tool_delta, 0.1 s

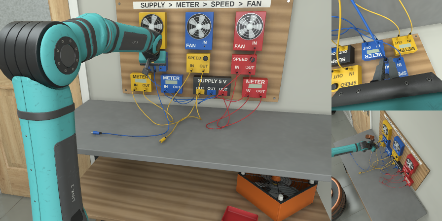R -52 277 1196, 6 66 75, -100 -1 8, 12. Camera 499, -1 37 93, 100 2 0

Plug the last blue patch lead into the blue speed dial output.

R475494543511499508489
